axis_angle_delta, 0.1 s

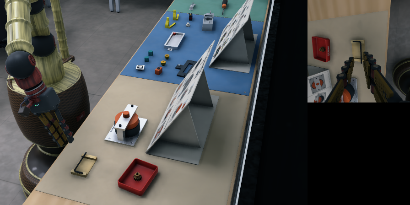R 552 -432 127, 35 7 -93, -91 -20 -36, 24. Base. Camera 1268 -1045 933, -41 68 -60, 86 51 -2

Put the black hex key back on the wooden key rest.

position: -0.2 0.0 2.1
base: 0.0 0.0 0.0
